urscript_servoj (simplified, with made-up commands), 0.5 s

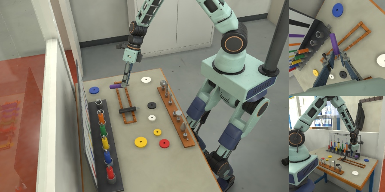R joints 50 35 -2 116 54 30 -51, 417 -313 99, 42 10 -90, -67 -63 -38, 20. Torso joints 336. Base. Camera 891 630 946, -39 -63 -67, -83 56 -4
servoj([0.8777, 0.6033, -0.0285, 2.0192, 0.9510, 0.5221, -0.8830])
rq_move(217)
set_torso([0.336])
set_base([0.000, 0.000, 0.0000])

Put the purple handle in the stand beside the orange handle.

servoj([0.8306, 0.6626, -0.1023, 1.8694, 0.9325, 0.7723, -0.4732])
rq_move(255)
